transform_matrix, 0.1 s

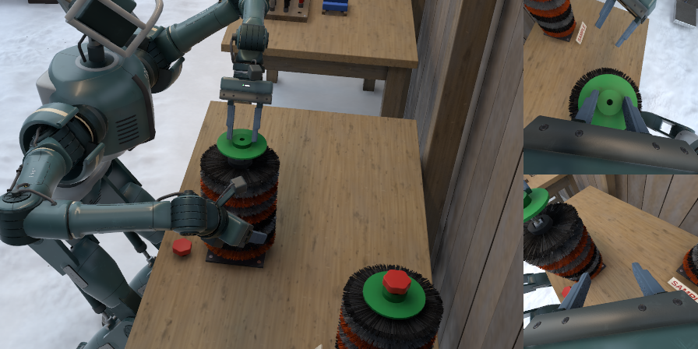R 506 -276 995, 25 70 -67, 94 -34 -1, 74. L 427 -85 1079, 11 -55 -83, -97 -24 3, 43. Base. Camera 849 -1239 1932, -24 75 -62, 94 33 3
right matrix: 0.233 0.940 0.249 0.506 0.627 -0.340 0.701 -0.276 0.744 -0.007 -0.669 0.995; gripper: 0.074
left matrix: 0.212 -0.971 0.113 0.427 -0.801 -0.239 -0.548 -0.085 0.559 0.025 -0.829 1.079; gripper: 0.043
base: 0.000 0.000 0.000

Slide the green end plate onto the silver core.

right matrix: 0.232 0.940 0.249 0.506 0.627 -0.340 0.701 -0.276 0.744 -0.007 -0.669 0.995
left matrix: 0.212 -0.971 0.114 0.425 -0.801 -0.239 -0.549 -0.087 0.560 0.025 -0.828 1.072; gripper: 0.033
